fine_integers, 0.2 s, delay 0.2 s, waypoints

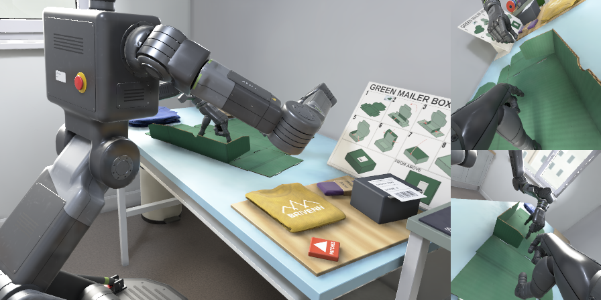R 465 -214 835, -1 24 -97, -4 97 24, 27, tips 16 18 107, 16 76 107, 6 44 74, -10 40 66, -22 39 60. L 462 30 773, 2 0 -100, -34 94 -1, 72, tips 12 13 121, 15 -104 124, 6 -44 75, -10 -40 67, -22 -39 60. Base. Camera -557 -943 1253, 70 63 -34, 68 -73 4
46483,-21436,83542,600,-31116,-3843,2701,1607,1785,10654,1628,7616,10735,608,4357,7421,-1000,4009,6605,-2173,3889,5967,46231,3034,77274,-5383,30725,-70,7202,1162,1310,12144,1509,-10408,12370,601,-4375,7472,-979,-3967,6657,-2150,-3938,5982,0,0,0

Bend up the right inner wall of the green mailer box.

47826,-27287,76342,580,-31348,-1337,2786,1629,1713,10642,1577,7601,10757,608,4353,7356,-1013,4061,6613,-2099,3881,5983,45576,3238,75280,-5482,30946,125,5667,1903,891,12260,1833,-9166,12678,603,-4373,7461,-976,-4023,6572,-2146,-3894,6031,-20,28,1
